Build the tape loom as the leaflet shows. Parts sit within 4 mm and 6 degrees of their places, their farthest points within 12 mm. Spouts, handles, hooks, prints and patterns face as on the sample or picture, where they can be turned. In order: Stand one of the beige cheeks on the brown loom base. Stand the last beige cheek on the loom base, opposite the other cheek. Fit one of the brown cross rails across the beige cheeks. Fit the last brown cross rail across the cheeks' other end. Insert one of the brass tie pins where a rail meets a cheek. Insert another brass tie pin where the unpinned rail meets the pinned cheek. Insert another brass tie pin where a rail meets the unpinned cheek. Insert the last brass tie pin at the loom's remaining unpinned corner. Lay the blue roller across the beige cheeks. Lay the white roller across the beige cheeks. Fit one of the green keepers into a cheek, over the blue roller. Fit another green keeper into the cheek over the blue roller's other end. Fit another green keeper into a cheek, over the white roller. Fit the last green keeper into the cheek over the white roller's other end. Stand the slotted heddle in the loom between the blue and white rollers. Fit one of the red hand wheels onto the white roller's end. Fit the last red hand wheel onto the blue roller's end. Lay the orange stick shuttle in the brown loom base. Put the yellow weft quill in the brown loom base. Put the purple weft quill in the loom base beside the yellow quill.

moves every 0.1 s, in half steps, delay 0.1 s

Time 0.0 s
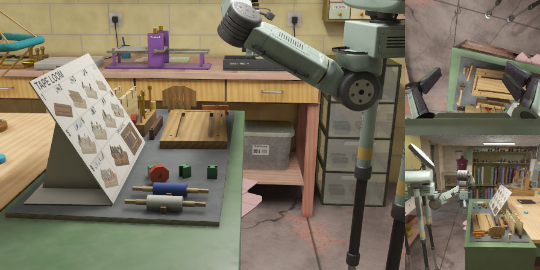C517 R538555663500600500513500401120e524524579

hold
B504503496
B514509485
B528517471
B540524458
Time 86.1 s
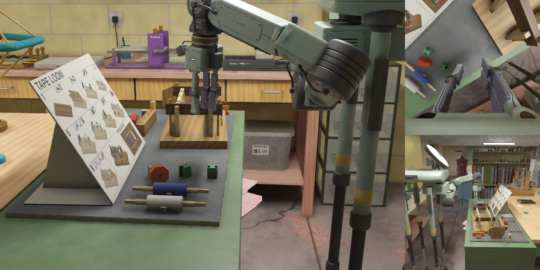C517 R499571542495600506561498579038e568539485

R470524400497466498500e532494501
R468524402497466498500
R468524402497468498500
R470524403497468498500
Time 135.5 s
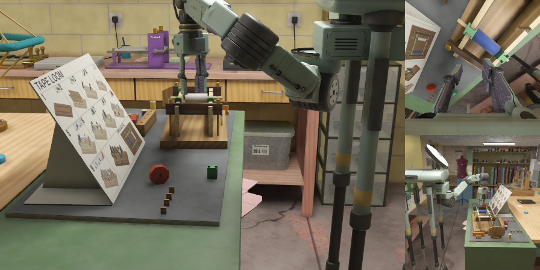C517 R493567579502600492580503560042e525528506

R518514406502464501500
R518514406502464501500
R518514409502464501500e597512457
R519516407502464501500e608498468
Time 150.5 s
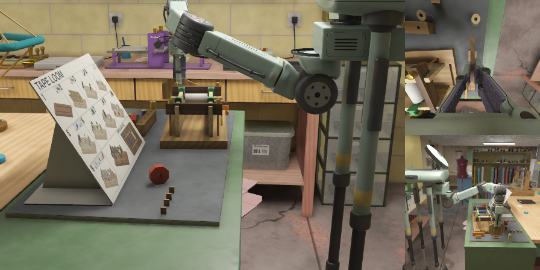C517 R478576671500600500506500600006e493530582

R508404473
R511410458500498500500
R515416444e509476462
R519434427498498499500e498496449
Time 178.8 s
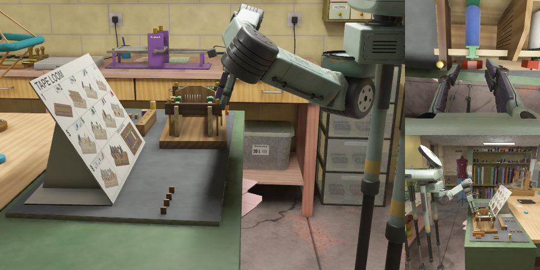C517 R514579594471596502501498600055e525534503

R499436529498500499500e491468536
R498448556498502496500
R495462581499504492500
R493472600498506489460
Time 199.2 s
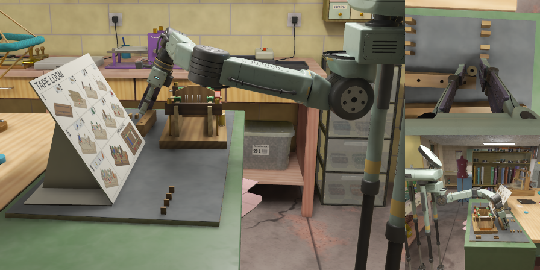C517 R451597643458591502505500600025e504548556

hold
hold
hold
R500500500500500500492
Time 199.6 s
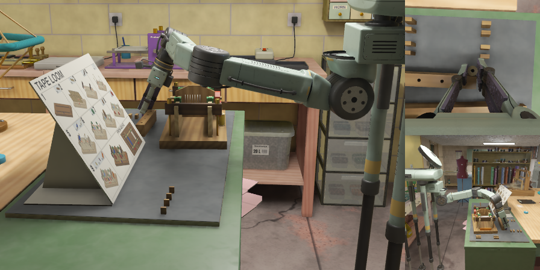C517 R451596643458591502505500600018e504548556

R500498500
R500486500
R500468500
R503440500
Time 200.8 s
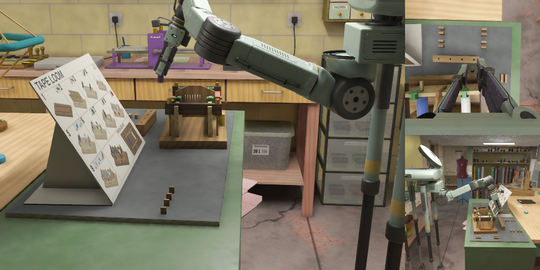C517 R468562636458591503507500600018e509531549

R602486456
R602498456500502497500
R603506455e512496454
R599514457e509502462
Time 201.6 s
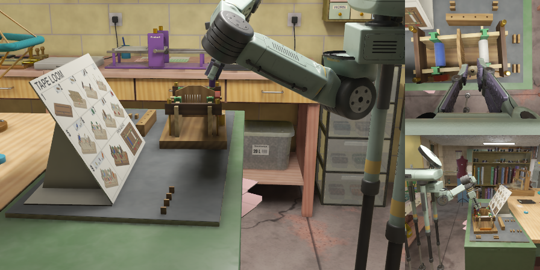C517 R509565618458590504510500600018e515527530

R527572490
R511564496
R504546498
R501526498
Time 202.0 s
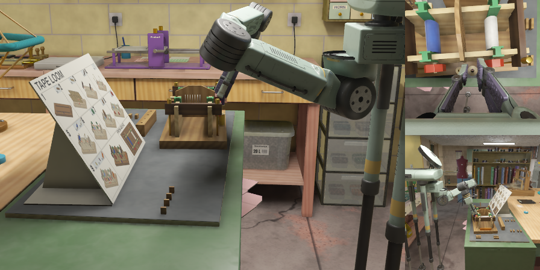C517 R515578616459591504509500600018e513531528

R502514501
R500508500
hold
hold
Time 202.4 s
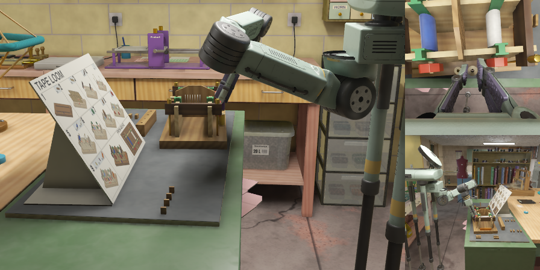C517 R515581616459591504509500600018e513533528

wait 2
R499504502
R499508502501500498500
R500512500
R500512500501500498500
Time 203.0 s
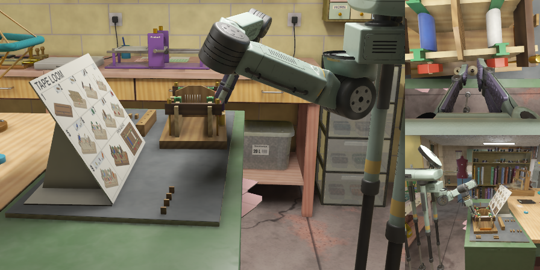C517 R515582616459591504509500600018e513534528

R500512500
R500514500
R500516500
R500518500
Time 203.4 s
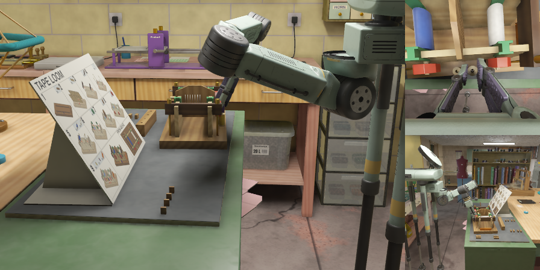C517 R514584616460591505509499600018e512535527

R500520500
R500520500
R500518500
R500514500
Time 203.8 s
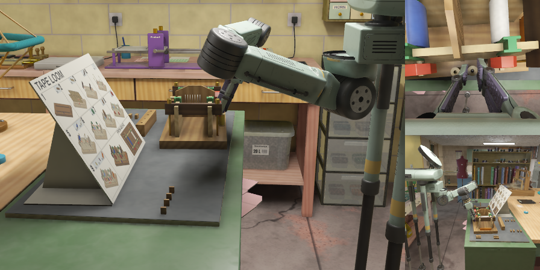C517 R514589616460591505509499600018e512536527

R500508500
hold
hold
R500500500500500500510
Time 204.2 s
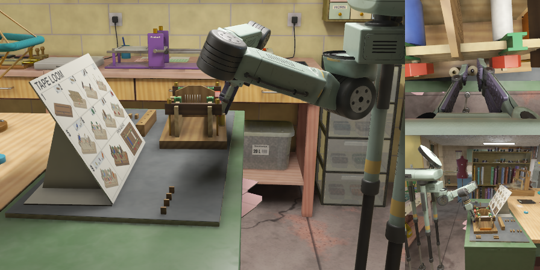C517 R514590616460591505509499600018e511537527

R500498500500500500506
R500490500
R500476500
R500452500e504488501
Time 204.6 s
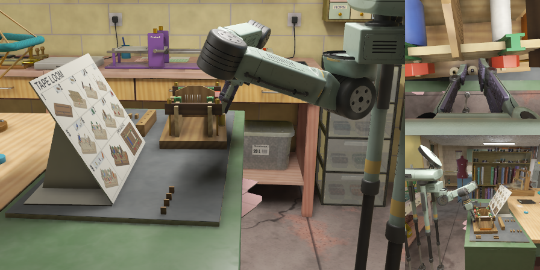C517 R514589616460591505510499600024e511537527

R500432500
R506420499
R511416498500500500540
R526428499500500500540
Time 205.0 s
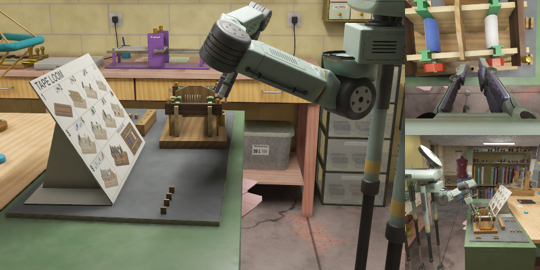C517 R515574616460591505510499600024e513532527

R540450497499500502540
R545468496499500502540
R541480495500500500540
R530488497498500499536e500492510
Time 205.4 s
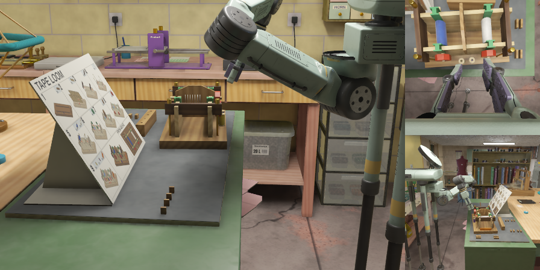C517 R523564615459591505510499600048e516525529

R518494499
hold
R503500500
hold
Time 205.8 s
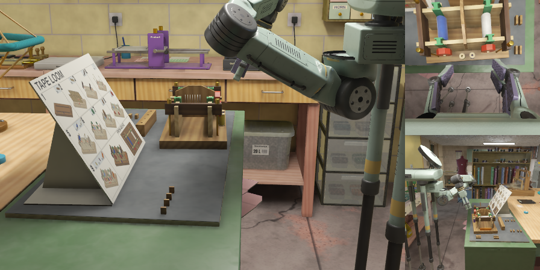C517 R527563615459591504510500600080e516524531

hold
hold
hold
hold
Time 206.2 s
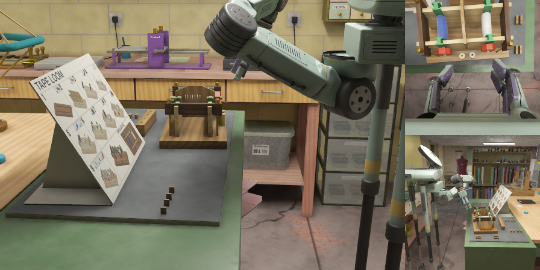C517 R527563615460591504510500600080e517523531

hold
hold
hold
hold
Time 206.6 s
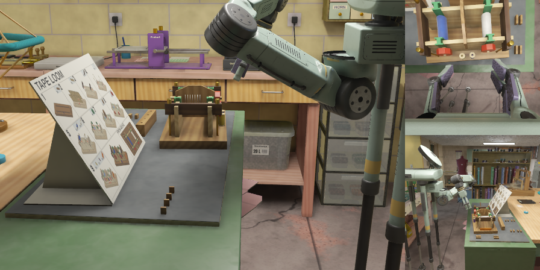C517 R527563615460591504510500600080e516524531

done
